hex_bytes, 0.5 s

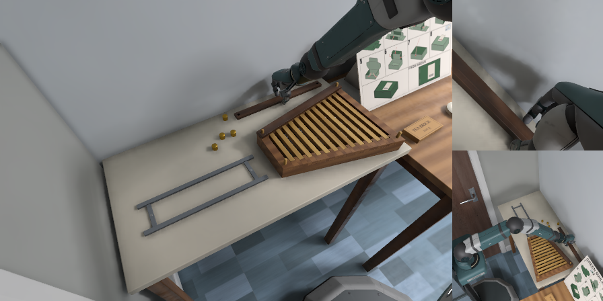R 138 578 692, 4 99 11, -43 -8 90, 16, tips 15 26 124, 15 71 126, 7 44 74. Base. Camera 594, -7 78 63, 100 9 0

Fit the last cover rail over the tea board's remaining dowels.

7FD7DD80C88A80B7F7C3C7F77DF801800800800800800800800800800
